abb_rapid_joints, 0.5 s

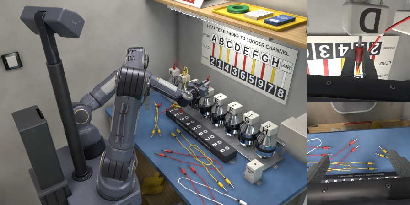R joints -49 20 5 94 -14 82 57, 307 32 346, 0 0 -100, 0 100 0, 110. L joints -4 68 23 69 -152 64 122, 784 104 250, 96 29 -3, -29 96 0, 13. Torso joints 512. Base. Camera -215 -931 1030, 44 72 -54, 83 -55 -5
T_ROB_R: MoveAbsJ [-48.7,20.2,4.8,94.1,-13.6,82.5,57.2], vmax, fine, tool0;
T_ROB_R: g_MoveTo 110.0;
T_ROB_L: MoveAbsJ [-3.5,67.7,22.6,69.5,-151.9,64.2,122.1], vmax, fine, tool0;
T_ROB_L: g_MoveTo 12.5;
Set_torso [511.9];
Set_base [0.0,0.0,0.0];

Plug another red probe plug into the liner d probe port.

T_ROB_R: MoveAbsJ [-48.6,20.2,4.8,94.0,-13.6,82.5,57.1], vmax, fine, tool0;
T_ROB_L: MoveAbsJ [-3.4,68.7,22.3,68.9,-152.5,64.2,122.6], vmax, fine, tool0;
T_ROB_L: g_MoveTo 0.0;
